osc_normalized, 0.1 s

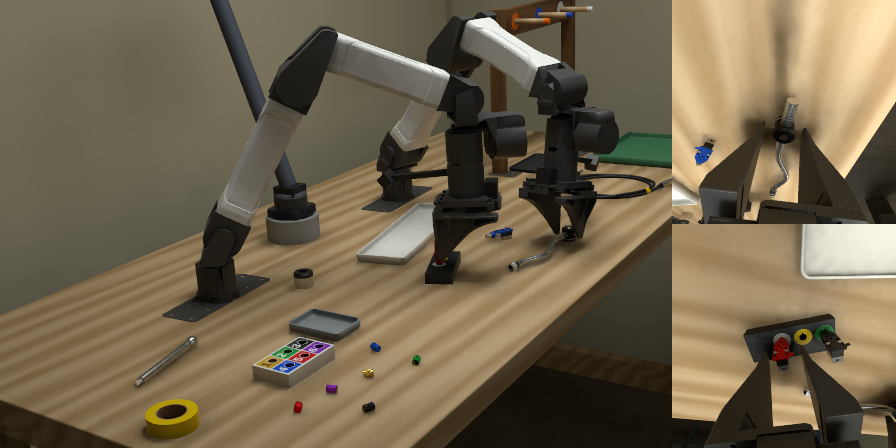R 350 -76 45, 2 1 -100, -32 95 0, 38. L 478 161 19, -2 -18 -98, 97 -24 2, 44. Camera 1006 -1376 544, -53 80 -29, 84 53 -7

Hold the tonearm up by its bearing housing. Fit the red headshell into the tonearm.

[0.000, 0.000, 0.000, 0.000, 0.000, 0.000, -0.02, -0.002, 0.001, -0.007, 0.000, 0.000, 0.000, -0.16]
